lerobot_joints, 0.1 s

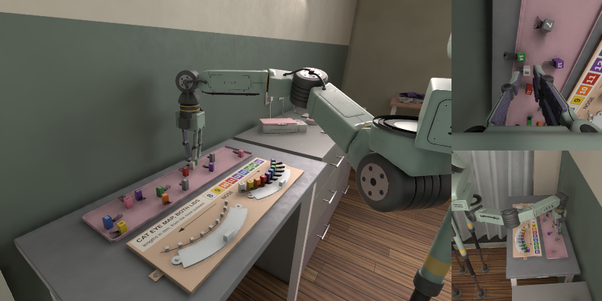R joints 44 110 -94 78 -70 90 110, 814 -43 55, 0 0 -100, -98 -22 0, 24. Torso joints 556. Base. Camera 243 509 391, 56 -74 -38, -79 -61 1
{"j1.pos": 44.3, "j2.pos": 109.5, "j3.pos": -94.4, "j4.pos": 78.3, "j5.pos": -70.1, "j6.pos": 89.6, "j7.pos": 110.4, "grip.pos": 20, "t1.pos": 556.4, "forward.pos": 0.0, "left.pos": 0.0, "turn_left.pos": 0.0}

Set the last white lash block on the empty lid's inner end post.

{"j1.pos": 44.4, "j2.pos": 109.3, "j3.pos": -94.6, "j4.pos": 78.7, "j5.pos": -70.3, "j6.pos": 89.3, "j7.pos": 110.5, "grip.pos": 20, "t1.pos": 556.4, "forward.pos": -0.1, "left.pos": 0.0, "turn_left.pos": 0.0}
